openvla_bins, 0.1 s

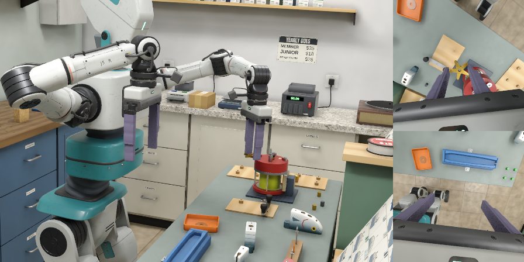R -140 48 1409, -5 97 23, -33 20 -92, 128. L 184 74 1808, -5 97 23, -37 -23 90, 50. Base. Camera 654, 5 -97 -23

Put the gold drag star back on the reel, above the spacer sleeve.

128 128 128 128 128 128 255 137 120 134 130 86 118 88 128 128 128
